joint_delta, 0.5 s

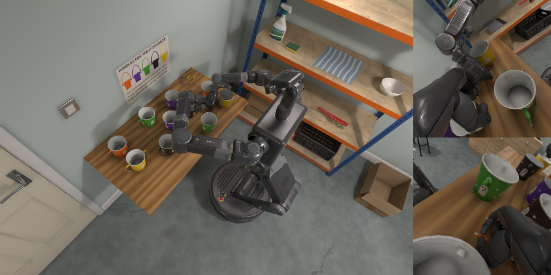R joints 63 35 -73 77 101 -76 -62, 453 -134 816, -16 -9 -98, -15 99 -6, 0, tips 18 36 106, 19 54 108, 7 45 64, -10 42 57, -22 42 51. L joints 95 32 -98 90 118 -54 -40, 460 28 962, -5 0 -100, 0 100 0, 11, tips 17 -29 106, 17 -66 108, 6 -43 74, -10 -40 66, -21 -40 59. Torso joints 301. Base. Camera -65 790 2143, 27 -45 -85, -80 -60 7

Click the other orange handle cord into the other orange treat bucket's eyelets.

R557488532493511468570501t502514492i503486491m500500499r500501499l500500501 L500500500500500500500499t500500500i500501500m500500500r500500500l500500500 B500500500
